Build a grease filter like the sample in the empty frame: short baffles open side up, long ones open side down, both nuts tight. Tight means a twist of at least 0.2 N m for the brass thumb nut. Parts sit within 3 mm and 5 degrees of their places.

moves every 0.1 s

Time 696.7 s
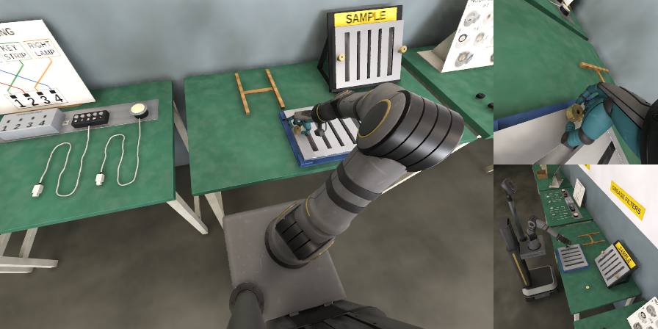C560 R550643369500600500429500570022t512515591i515563591m506537556e554552291

Rm500500505
Rt502500500i499500500m500500505
Rt501500500
hold
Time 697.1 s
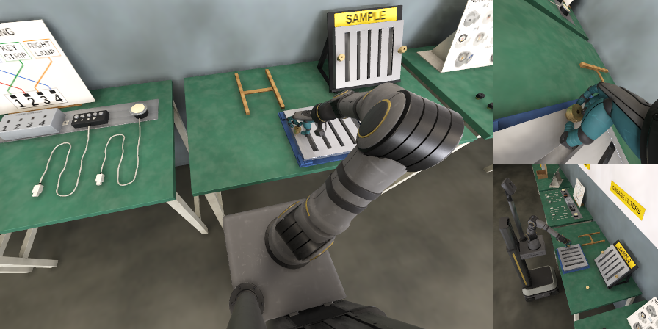C560 R550643369500600500429500570023t513515590i514564591m506537562e554552291

Rm500500501
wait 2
R500487501t500499500i500501500
R500475501
R500468500
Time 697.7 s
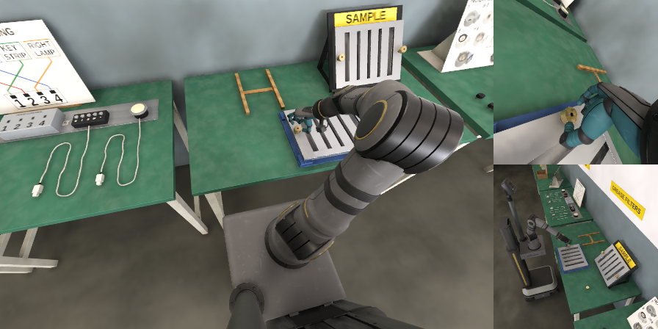C560 R550639369500600500429500570024t513514590i514564591m506537562e552551290

R500469500
R500479500500500500500
hold
hold
